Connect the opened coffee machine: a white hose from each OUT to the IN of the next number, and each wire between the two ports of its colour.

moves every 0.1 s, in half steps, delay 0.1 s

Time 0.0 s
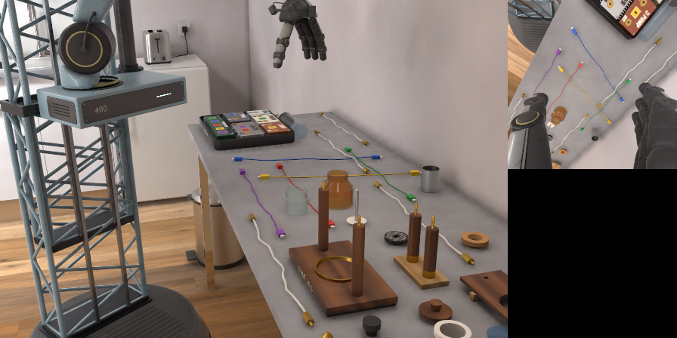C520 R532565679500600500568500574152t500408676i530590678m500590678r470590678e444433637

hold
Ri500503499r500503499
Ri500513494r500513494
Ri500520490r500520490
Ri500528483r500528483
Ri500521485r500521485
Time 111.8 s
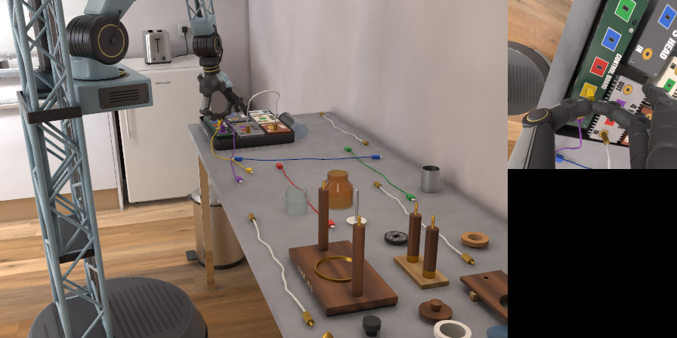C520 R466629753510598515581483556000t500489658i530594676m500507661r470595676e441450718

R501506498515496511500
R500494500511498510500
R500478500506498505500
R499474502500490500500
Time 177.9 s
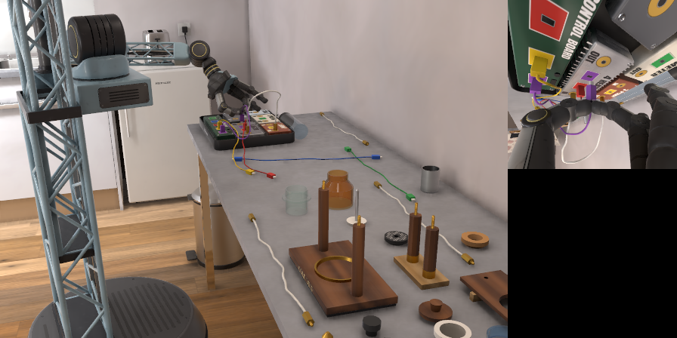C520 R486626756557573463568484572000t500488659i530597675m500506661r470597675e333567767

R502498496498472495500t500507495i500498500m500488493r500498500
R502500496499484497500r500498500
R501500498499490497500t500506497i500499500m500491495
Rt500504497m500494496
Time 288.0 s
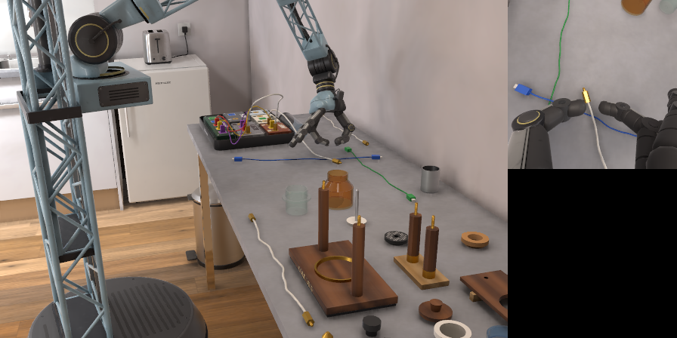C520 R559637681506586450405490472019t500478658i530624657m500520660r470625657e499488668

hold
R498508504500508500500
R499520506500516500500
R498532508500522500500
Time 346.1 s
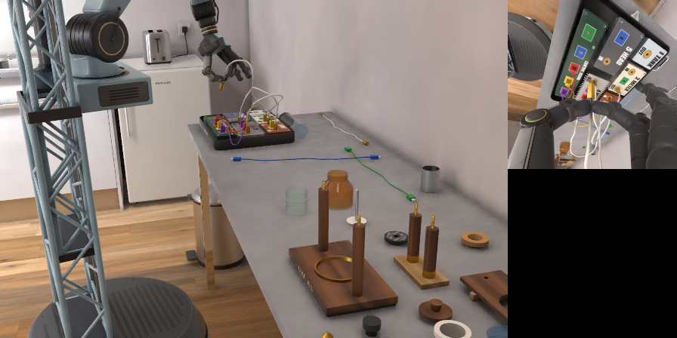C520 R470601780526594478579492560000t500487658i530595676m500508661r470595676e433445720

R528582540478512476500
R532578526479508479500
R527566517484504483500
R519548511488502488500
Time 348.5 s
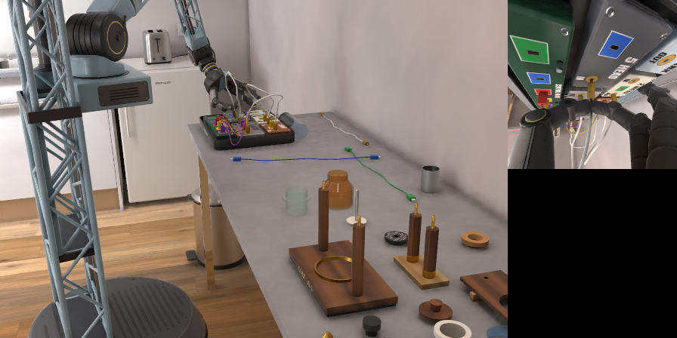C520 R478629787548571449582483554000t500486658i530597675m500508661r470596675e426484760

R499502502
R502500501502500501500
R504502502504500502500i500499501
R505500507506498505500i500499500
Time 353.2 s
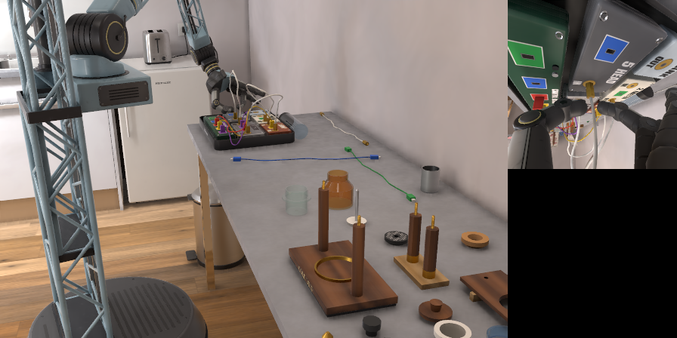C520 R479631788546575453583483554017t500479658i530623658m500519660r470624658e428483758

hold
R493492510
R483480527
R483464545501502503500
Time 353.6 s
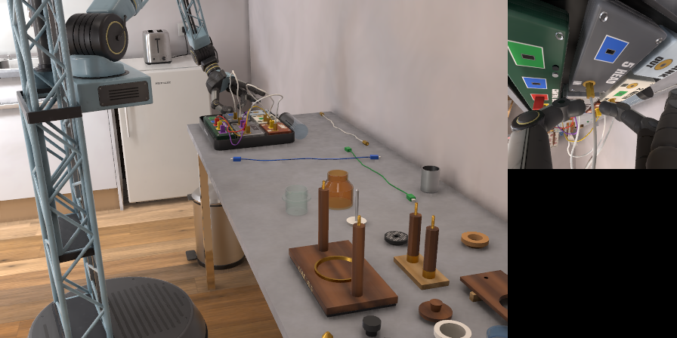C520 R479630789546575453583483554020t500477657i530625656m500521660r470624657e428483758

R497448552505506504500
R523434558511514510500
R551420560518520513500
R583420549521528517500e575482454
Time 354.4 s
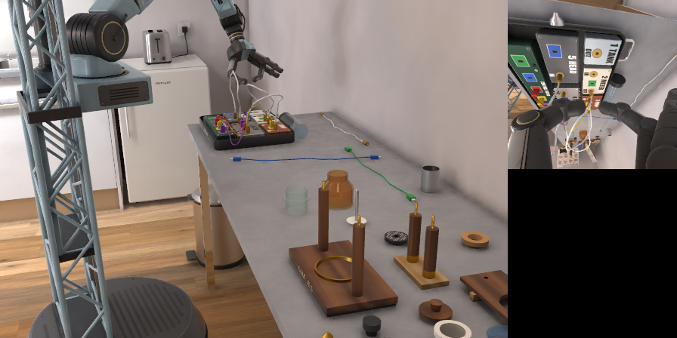C520 R498606805523589460596487526020t500477658i530625657m500521660r470625657e445478747

R640480447528546507500
R630488431527548504500
R616496411527552500500
R598506392526554497500e554468410
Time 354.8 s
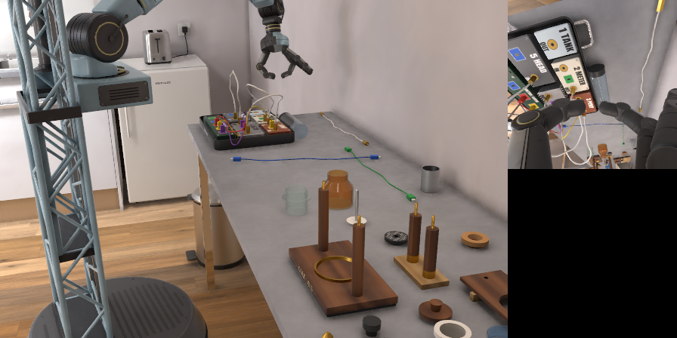C520 R525602795506596473599492492020t500477658i530625657m500521660r470625657e462478733

R584510380524554492500e540460411
R576516374520552490500e529458416
R571516374519554487500e520460425
R569516374518554486500e515466432
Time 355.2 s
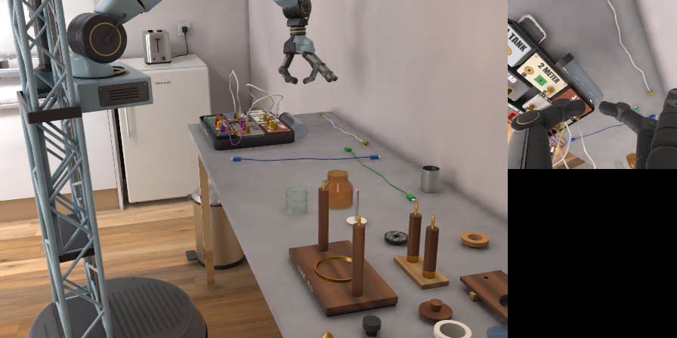C520 R543605772503599488588492454020t500477658i530625657m500521660r470625657e471471716

R570518372517554484500e511472439
R569516374513552482500e509478449
R569516374511552481500
R570520376510552478500
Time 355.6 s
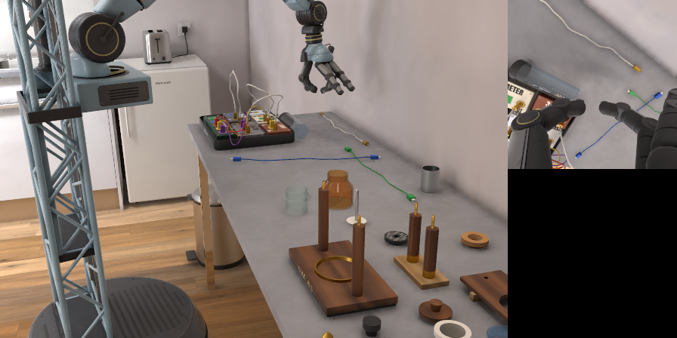C520 R558608746511599497563491423020t500477658i530625657m500521660r470625657e474465703

R569524378509554477500
R565534378507554477500
R560546380505552476500
R555558384503550475500
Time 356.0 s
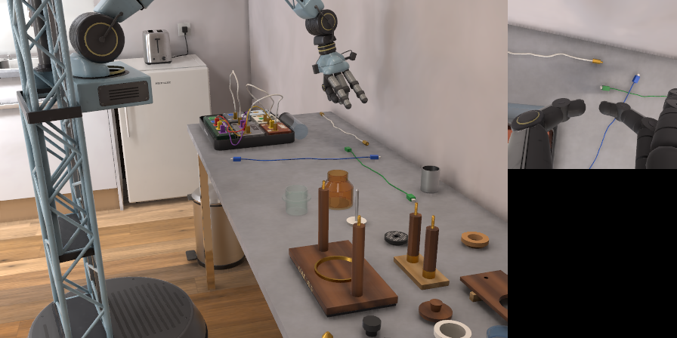C520 R572613720524597497528490404020t500477658i530625657m500521660r470625657e476465698

R551570389501548474500
R547574396498546472500
R543572405497542474500
R535556426495536478500
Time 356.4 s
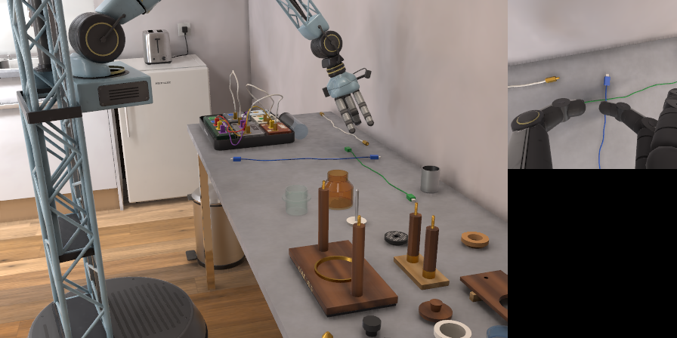C520 R583627697538592488491490401020t500477658i530625657m500521660r470625657e481475705

R526540446496526485500
R516526470495516491500
R508516484496508494500
R503510495497504496500
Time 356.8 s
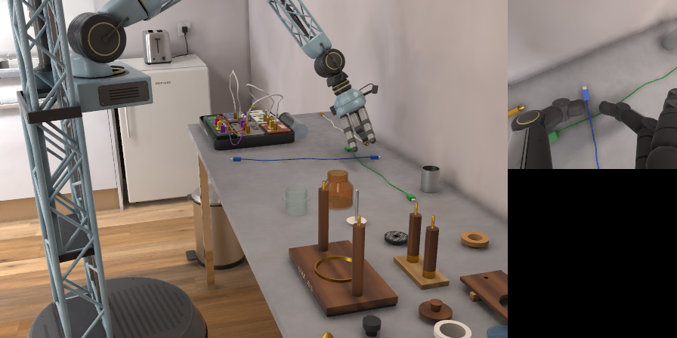C520 R589635684544587478470491405020t500477658i530625657m500521660r470625657e484487713

hold
hold
hold
hold
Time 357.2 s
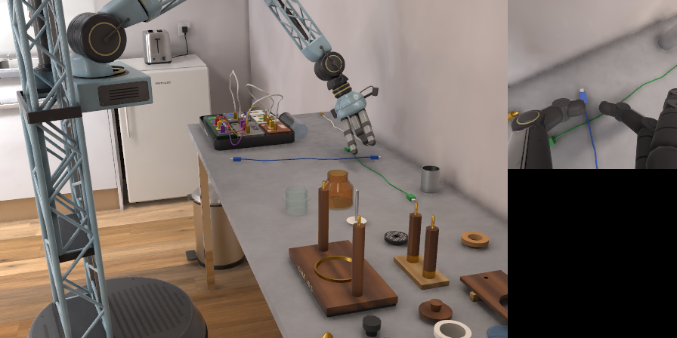C520 R590637683545586476468490406020t500477658i530625657m500521660r470625657e484490716

hold
R498510504500494500500
R497520507500488500500
R493532510500482500500
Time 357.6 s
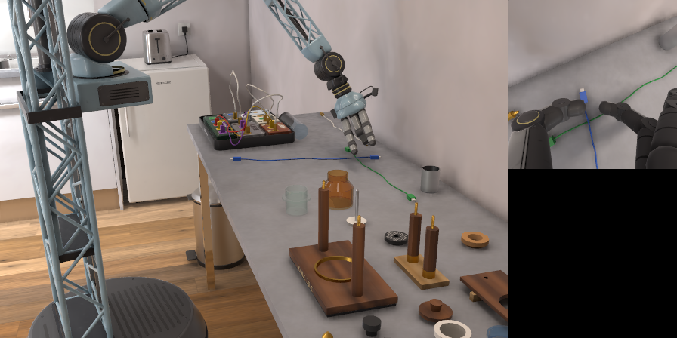C520 R590637683545586477470490405020t500477658i530625657m500521660r470625657e484490716

R492536512500480500500
R495536511500484500500
R498530504
R499518502
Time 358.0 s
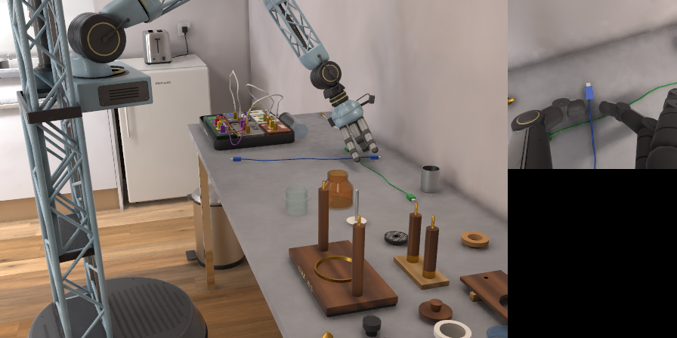C520 R588644685548586482482490402020t500477658i530625657m500521660r470625657e487492712

hold
hold
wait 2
R500504500
R500506500
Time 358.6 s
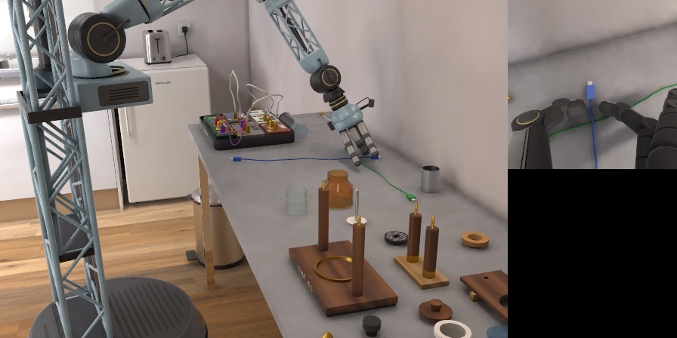C520 R588647686548586483482490402020t500477658i530625657m500521660r470625657e488493712

R500508500502500501500
R500508500
R500508500
R499510502
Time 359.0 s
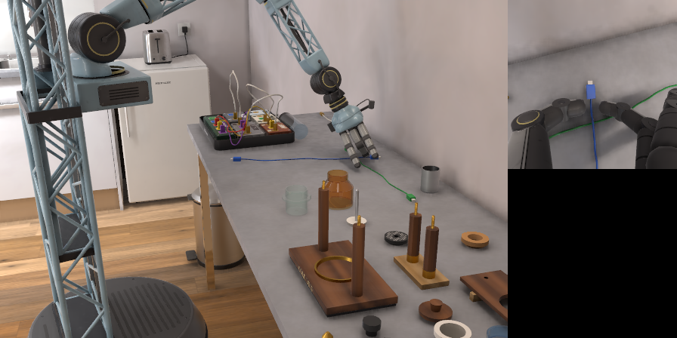C520 R588648686548586483482490402020t500477658i530625657m500521660r470625657e489494711

R500508500
R501506498
R500506500
R500506500
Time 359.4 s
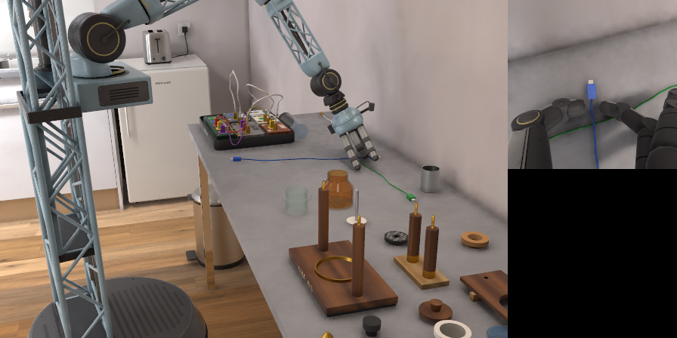C520 R588650686547586483483491402020t500477658i530625657m500521660r470625657e489496711

R498506499
R498508499
R500500500
Rt500499501
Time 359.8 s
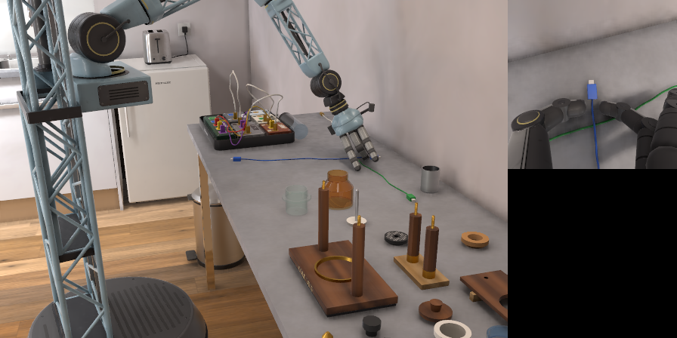C520 R589650686548586484482491402020t500478657i530625657m500521660r470625657e490496711

Rt500499502
R498500499t500500501
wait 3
Rt500504500m500496500
R498502499t500505500m500495500
Rm500495500
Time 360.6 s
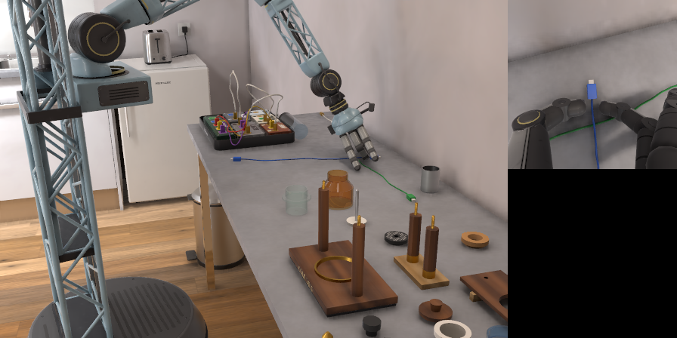C520 R588650686547586483482491402019t500478658i530625657m500520660r470625657e489496711

Rt500504500m500495500
Rm500495500
Rt500503500m500495500
Rt500503500m500495500
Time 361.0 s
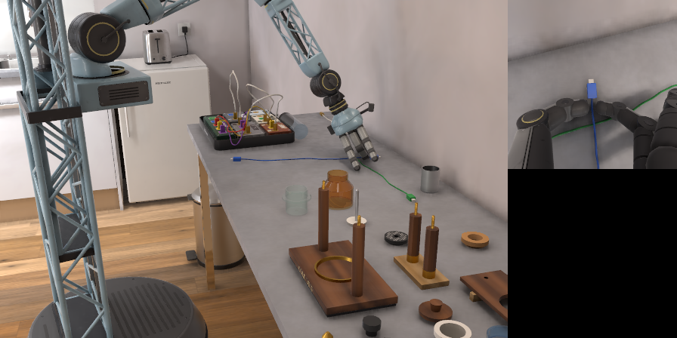C520 R588650686547586483483491402008t500483658i530625657m500514660r470625657e489496711

Rt500504500m500495500
Rt500504500m500496500
Rt500504500m500497500
Rt500504500m500495500
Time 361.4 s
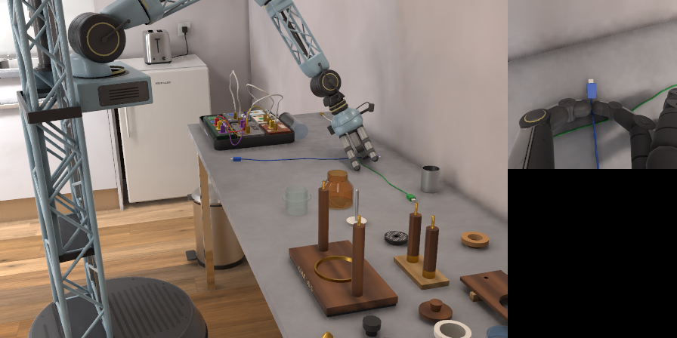C520 R588650686547586483483491402000t500486658i530625657m500508660r470625657e489496712

Rt500504500m500494500
Rt500505500m500495499
Rt500503498i500499501m500495497r500499501
Rt500506496i500496503m500490493r500495504
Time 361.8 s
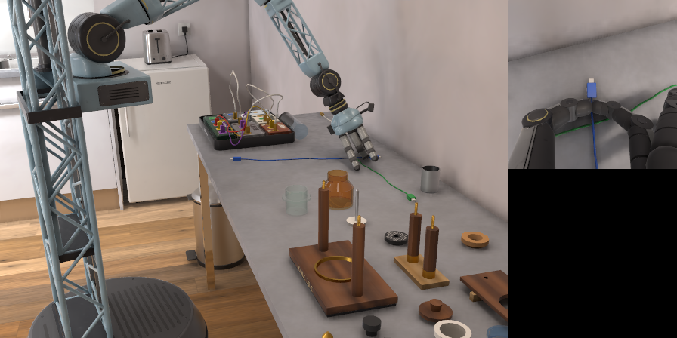C520 R588650686547586483483491402000t500488659i530625657m500507662r470625657e489496712

Rt500509494i500492507m500485490r500493506
R501498498i500492506r500492506
R501492498i500492506m500486491r500492506
R502482501i500492506r500492506
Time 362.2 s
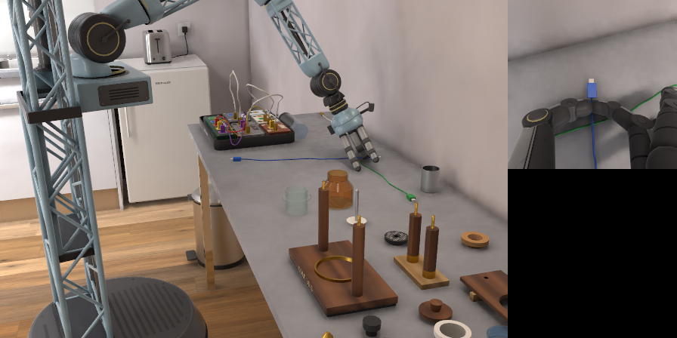C520 R588650686547586483482490402000t500488659i530617664m500507661r470618662e489496711

R502472501i500492505r500492505
R500462500t500506496i500492505m500489493r500492505
R500456500t500504497i500492505m500492495r500492505
R500458500i500492505r500493504
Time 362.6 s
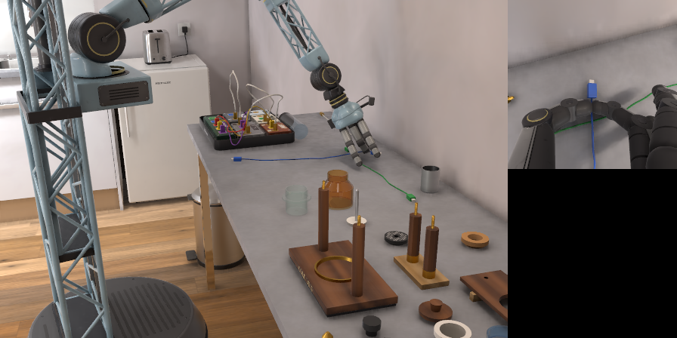C520 R588644686547586483482491402000t500488659i530607670m500507662r470608668e488492711

R500466500r500494504
R500480500t500505497i500497502r500494503
Ri500499500r500495503
R500498500r500496502
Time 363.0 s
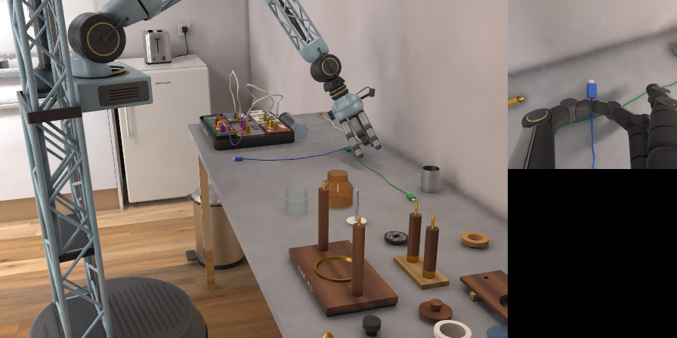C520 R588638686548586483483491402000t500488659i530601674m500507662r470601673e485486710

hold
Ri500498501
hold
R494492495502498501500
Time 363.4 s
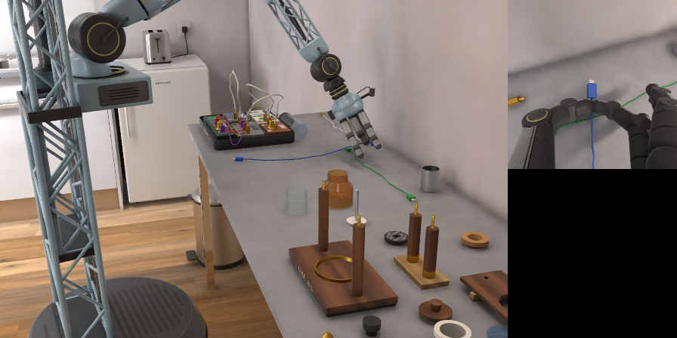C520 R588638686547586483483491402000t500488659i530599674m500507662r470598674e485486710

R485478490503494504500
R474456481503490508500
R464440474504486511500
R453426469505482513500t500506497i500499500m500491495r500498501
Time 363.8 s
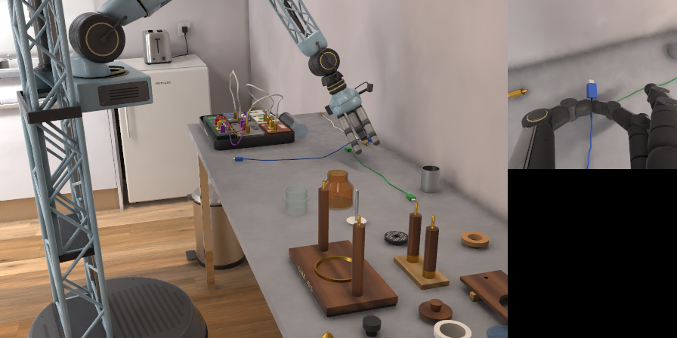C520 R584632683545588487488491401000t500488659i530598675m500507662r470598674e485480704

R445416463506478516500t500506496i500498501m500490494
R441408461504476520500t500507496i500498501m500488493r500498501
R439404460504476520500t500508495i500498501m500487492r500498501
R438404459503474521500t500509495m500486491
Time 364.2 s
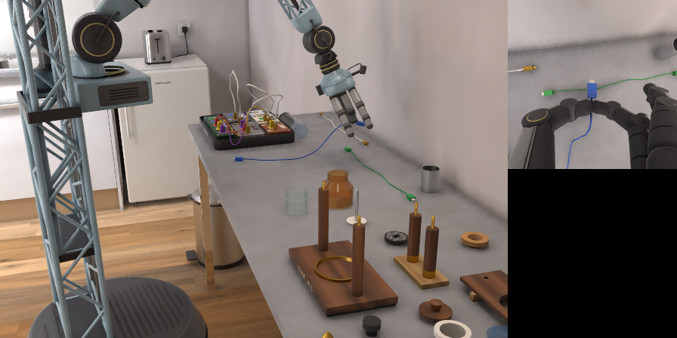C520 R573615676537593495504493400000t500488659i530596676m500507662r470596675e478461682

R438402459501474521500
R438402457501474521500
R438402462500474522500i500499500
R439404460500474522500
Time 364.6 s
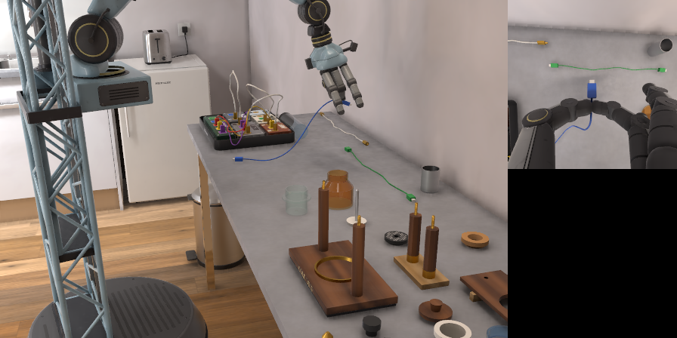C520 R560595668525597501522495403000t500488659i530595676m500507661r470595676e466445661

R440406463499476520500
R441410465498476519500
R442414468498476519500
R445422471498474519500
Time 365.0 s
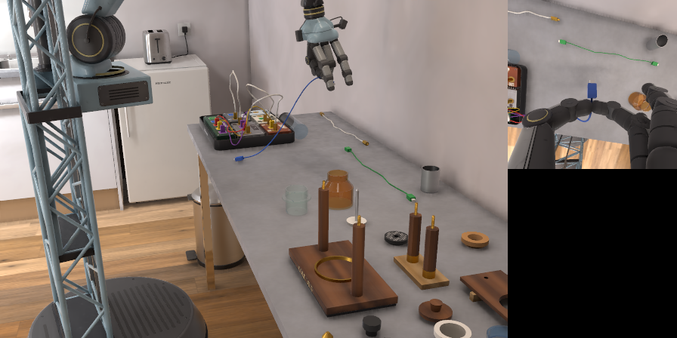C520 R547576661513599503539498408000t500488659i530594676m500507661r470595676e451435652

R443430475498472514500
R440436482497468512500
R434444490498464508500
R431452496499460506500
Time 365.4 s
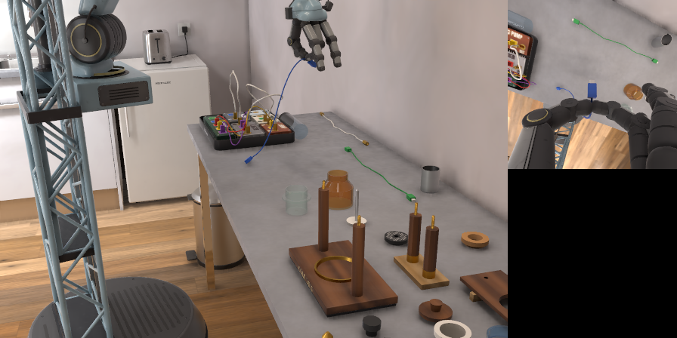C520 R535562657504600503558500418000t500488659i530594676m500507661r470595676e439429649

R428456497499456506500
R429456499500456504500
R428458501500456504500
R428458501500456504500
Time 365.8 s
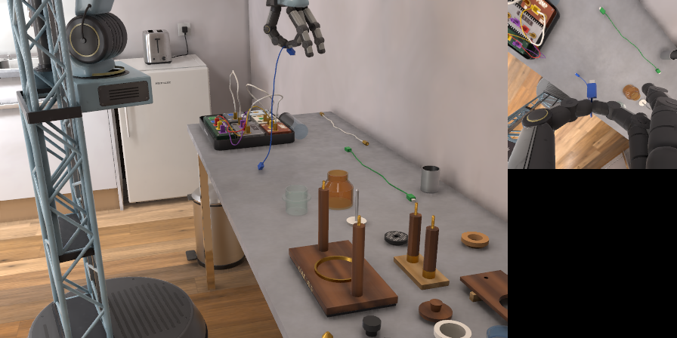C520 R521553656501600503579501439000t500488659i530594676m500507661r470595676e424423650

R430458502500456504500
R429460499500456504500
R428460501500456504500
R429460504499456506500
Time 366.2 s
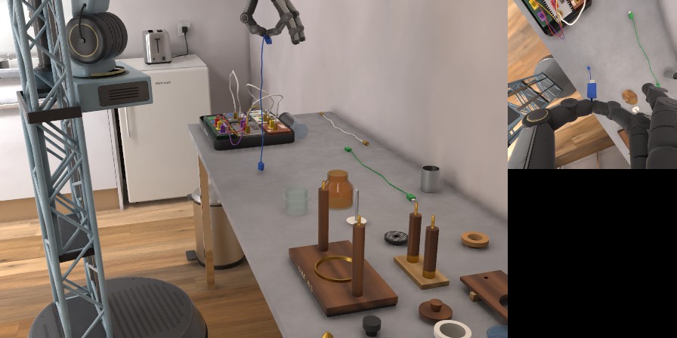C520 R506545656498600503594503467000t500488659i530594676m500507661r470595676e408419653

R429464508497456505500
R434476522496454503500
R438496541495454502500
R447514555494458504500
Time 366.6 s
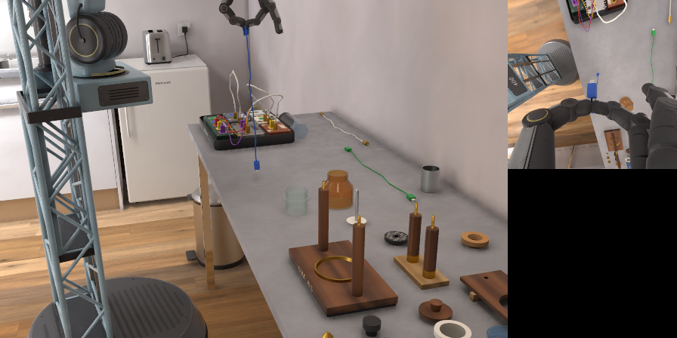C520 R492539659496600500600504499000t500488659i530594676m500507661r470595676e393418658

R459528562494464504500
R466534566495468502500
R467536569494468499500t500507495m500488492r500499501
R467536569494468499500t500507496m500489493
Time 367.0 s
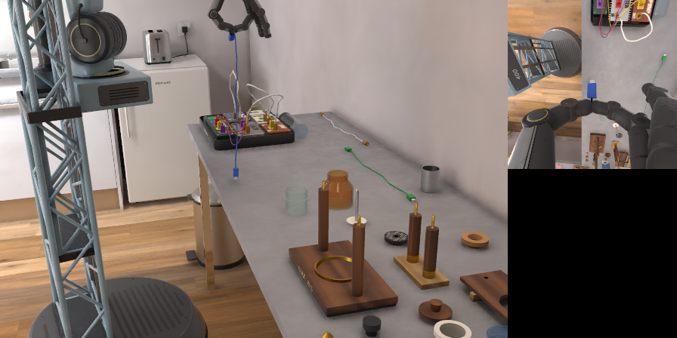C520 R483544672495600494597506525000t500488659i530594676m500507661r470595676e388417660

R468536567495468497500m500488492
R469536565496468498500m500489493
R466536566496468498500m500487492
R465536568495468497500t500508495m500486492
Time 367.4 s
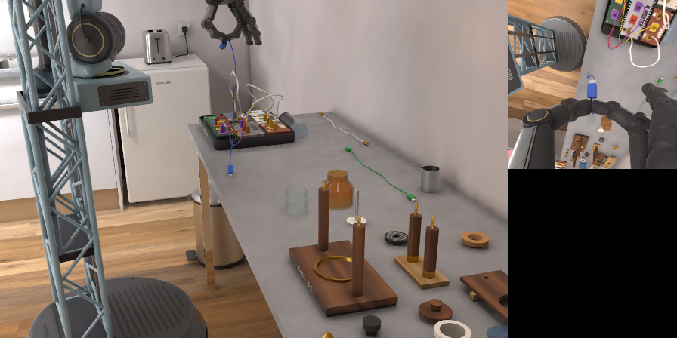C520 R477552686499599488588506546000t500488659i530594676m500507661r470595677e388417661

R467538569495468497500m500486491
R468536567497468496500
R466538566497468496500
R465538568497468496500
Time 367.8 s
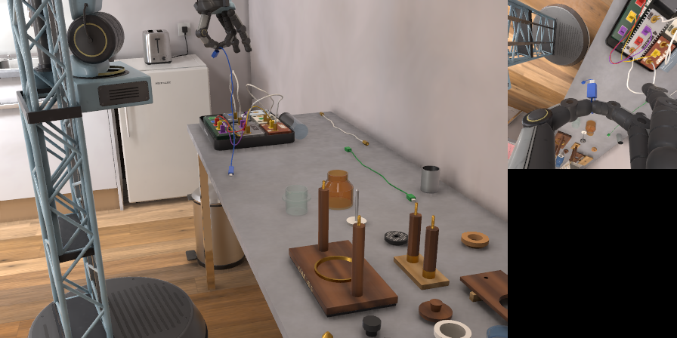C520 R470560700504599485576507565000t500488659i530594676m500507661r470594677e392418662

R465538570495466496500
R466540572495468496500m500487492
R465542574498470495500m500486491
R466548577500472496500m500488492e570510520
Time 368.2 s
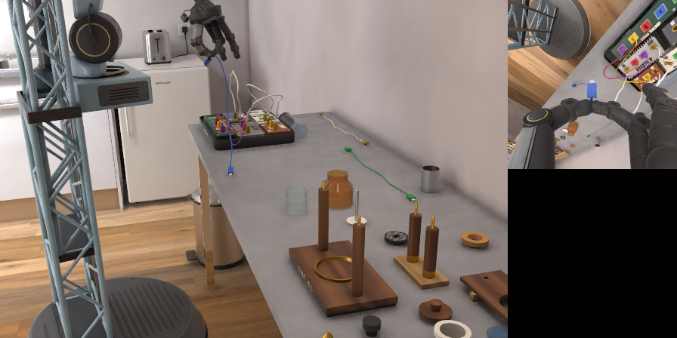C520 R463568714511598483559508581000t500488659i530594676m500507662r470594677e400418664

R466552577500476496500m500486492
R467556579501480494500m500486491
R465558583501482494500
R464560585503484495500
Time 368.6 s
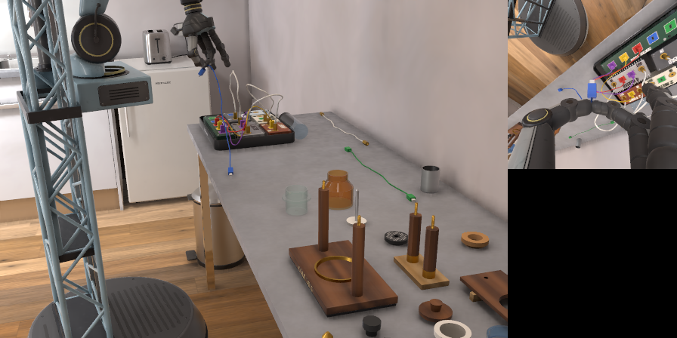C520 R456579731518597484545506589000t500488659i530594676m500507661r470594677e416422671

R465562583503484495500
R466562581503486493500
R466562586503486493500
R468564586503486493500e544552599
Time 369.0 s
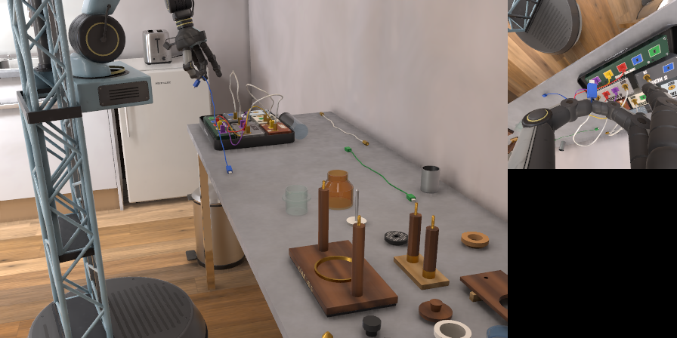C520 R449591748524596487535504593000t500488659i530594676m500507661r470594677e430429688

R477568589503486493500
R492574587505490489500
R517578581507496486500
R540576570508502484500
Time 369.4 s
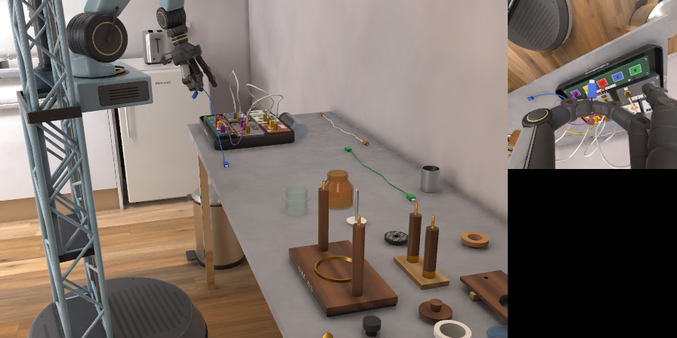C520 R446606767530595491528500596000t500488659i530594676m500507661r470594677e439441709

R562568556508508484500e518564577
R566558543508510484500e517558561
R557544529507510486500e513546546
R544530519505508489500
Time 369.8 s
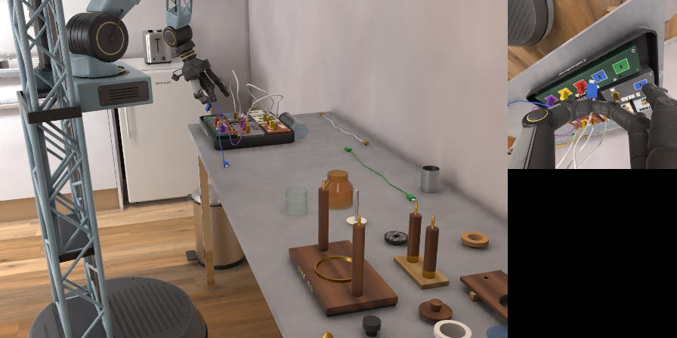C520 R457620778540592493533493594000t500488659i530594676m500507661r470594677e442455726

R531518510503504493500
R519510507503502495500
Rm500488492
Rt500505497i500499500m500491495r500499500
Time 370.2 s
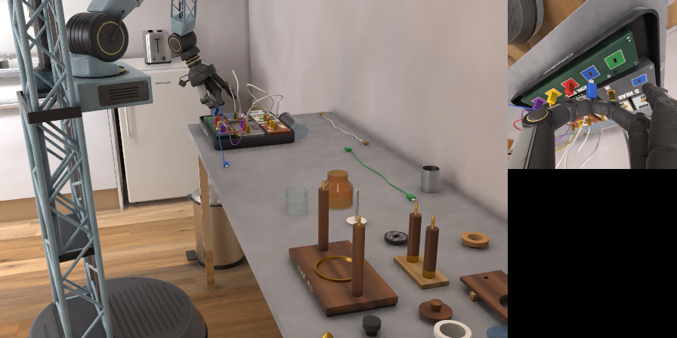C520 R462624780544590493535490593000t500488659i530594676m500507661r470594677e444460732

Ri500501500m500492495r500501499
Ri500502499r500502499
Ri500503499r500503499
Rr500502499
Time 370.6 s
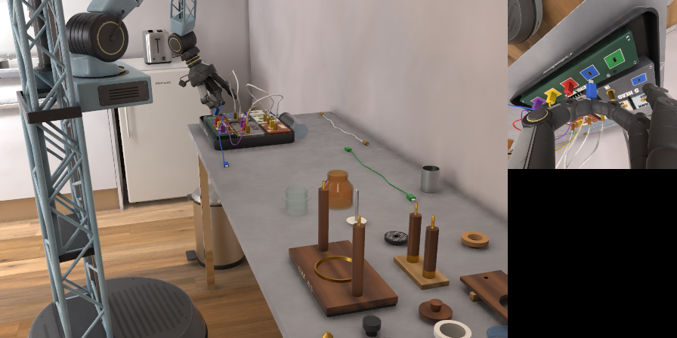C520 R462624780544590493535490593000t500488659i530595676m500507662r470595676e444460732

R500500500499502497500r500501499
R496506500495512493500r500501499
R489512504490520489500i500501500
R486514507487526485500i500500499m500491495
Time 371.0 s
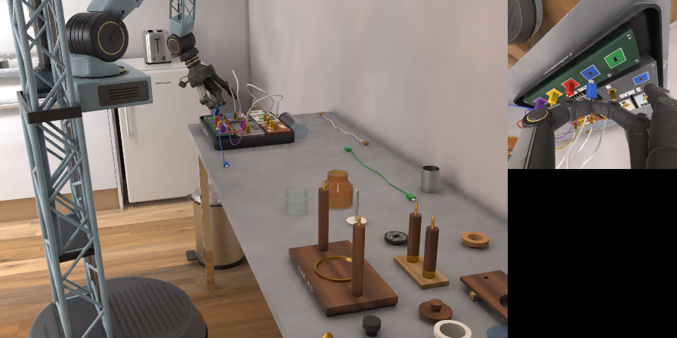C520 R462625780546588489540491591000t500488659i530597675m500507662r470597675e443461733

R487514505489524486500t500506496i500499500m500490494r500499501
R496512500492516489500t500507496i500498501m500489493r500498501
R504512495495508496500m500488492
R507510495t500506496i500498501m500490494r500498501
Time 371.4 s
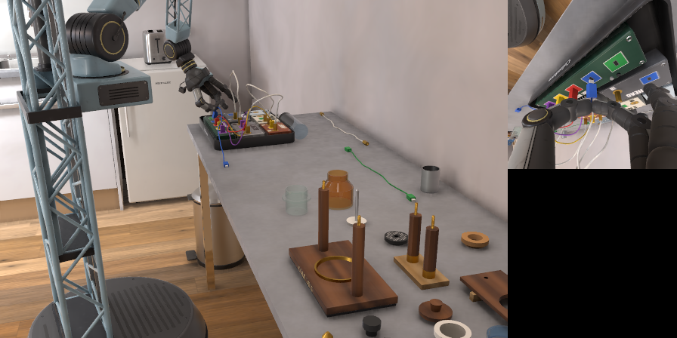C520 R460627781551583476552493585000t500488659i530596675m500507662r470596676e439468743

R507508495t500505497m500492495
R504506497i500501500r500501500
Ri500502499
R500502500i500502499r500502499
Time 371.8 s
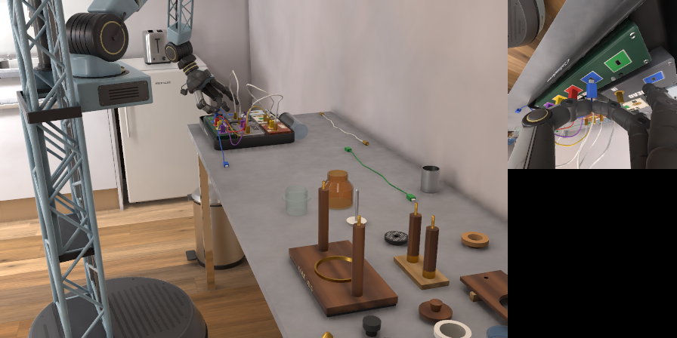C520 R461629780550583475552493585000t500488659i530596676m500507662r470596676e440470744

R497502501
R497502501502500501500
R496500503503500504500
R495498502506500505500m500490495r500499500
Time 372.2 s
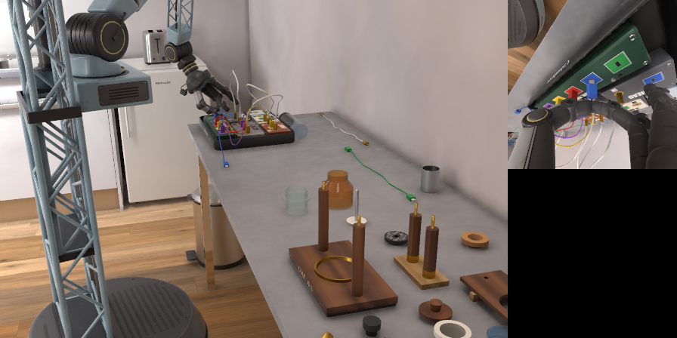C520 R461629780550583476552493585000t500488659i530597675m500507662r470597675e440470744

R492498503507500508500t500506496i500499501m500489494
R491500505509498509500t500507496i500498501m500488493r500498501
R493500505509498509500t500506496m500489494
R494500504509500509500t500507496m500488493
